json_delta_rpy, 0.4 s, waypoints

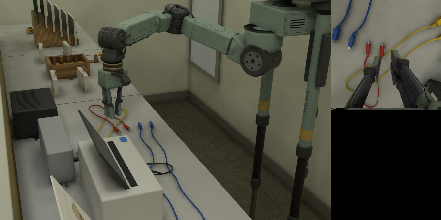R 730 -71 78, 2 1 -100, 94 34 2, 20. Base. Camera 1047 1262 666, -32 -86 -39, -94 35 1

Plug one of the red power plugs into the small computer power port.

{"arm": {"position": {"x": -8.6, "y": -12.9, "z": -21.4}, "rotation": {"roll": -0.3, "pitch": 1.4, "yaw": -6.9}}}
